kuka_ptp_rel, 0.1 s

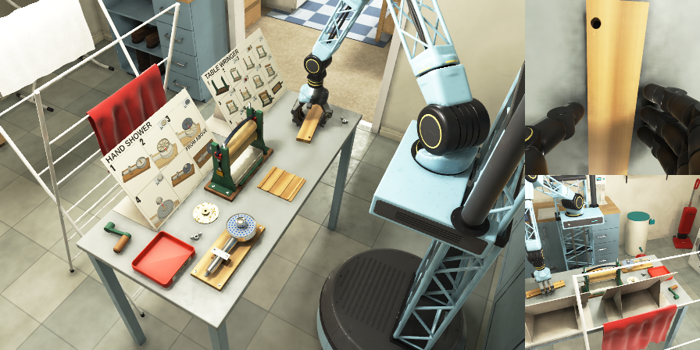R joints 43 50 15 112 -31 22 -14, 578 -304 24, 1 0 -100, 99 17 1, 69, tips 0 -47 176, 30 45 178, 0 45 179, -30 45 178. Torso joints 584. Camera 64 1009 1160, 34 -60 -73, -87 -49 0

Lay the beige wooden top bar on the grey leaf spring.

GRIP(60.4)
SET_thumb({thumb_x 0.0, thumb_y 1.0, thumb_z 0.0})
SET_index({index_x 0.0, index_y -1.0, index_z 0.0})
SET_middle({middle_x 0.0, middle_y -1.0, middle_z 0.0})
SET_ring({ring_x 0.0, ring_y -1.0, ring_z 0.0})
